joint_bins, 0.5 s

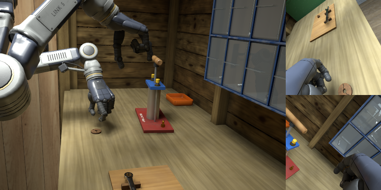R joints 37 54 -58 112 32 -87 29, 528 -115 273, 21 5 -98, 94 26 22, 47, tips 15 4 123, 15 89 124, 6 44 74, -10 40 66, -21 39 59. L joints -74 31 81 97 3 -91 -73, 423 25 44, -1 3 -100, -43 90 3, 27, tips 16 -18 106, 16 -75 107, 6 -43 74, -10 -40 66, -22 -39 59. Torso joints 622. Base. Camera 429 -817 377, 17 95 -27, 99 -16 5

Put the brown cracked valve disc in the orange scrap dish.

128 128 128 128 128 128 128 126 128 128 128 128 128 128 128 128 128 128 128 128 128 128 128 131 128 123 121 131 126 120 71 128 128 128 128 128 128 128 128 128 128 128 128 128 128 128 128 128 128 128
